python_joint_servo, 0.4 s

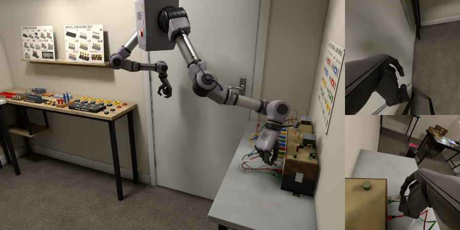R joints 7 39 60 20 -90 151, 303 -675 95, 23 -10 -97, -94 -28 -20, 0, tips 13 38 108, 21 51 110, 5 45 63, -12 43 56, -28 40 51. L joints -52 2 136 0 -76 0, 89 279 137, -48 3 -88, -88 2 48, 11, tips 15 -28 108, 22 -64 110, 5 -44 74, -11 -40 66, -27 -38 59. Torso joints 792. Base. Camera -323 -1396 646, 26 90 -35, 96 -29 -3
right.servo_j([0.114, 0.682, 1.039, 0.346, -1.573, 2.633])
right.gripper.move(0.000)
right.move_thumb(0.013, 0.038, 0.108)
right.move_index(0.021, 0.051, 0.110)
right.move_middle(0.005, 0.045, 0.063)
right.move_ring(-0.012, 0.043, 0.056)
right.move_little(-0.028, 0.040, 0.051)
left.servo_j([-0.914, 0.037, 2.378, 0.007, -1.323, -0.002])
left.gripper.move(0.011)
left.move_thumb(0.015, -0.028, 0.108)
left.move_index(0.022, -0.064, 0.110)
left.move_middle(0.005, -0.044, 0.074)
left.move_ring(-0.011, -0.040, 0.066)
left.move_little(-0.027, -0.038, 0.059)
torso.move(0.792)
base.move(0.000, 0.000, 0.000)

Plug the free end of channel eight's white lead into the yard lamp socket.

right.servo_j([0.160, 0.675, 0.984, 0.322, -1.559, 2.610])
right.move_thumb(0.017, 0.043, 0.106)
right.move_index(0.021, 0.046, 0.107)
right.move_middle(0.005, 0.045, 0.064)
right.move_ring(-0.012, 0.042, 0.056)
right.move_little(-0.028, 0.039, 0.052)
left.servo_j([-0.911, 0.035, 2.378, 0.007, -1.325, -0.003])
left.move_index(0.023, -0.064, 0.110)
left.move_middle(0.005, -0.044, 0.073)
left.move_ring(-0.012, -0.040, 0.065)
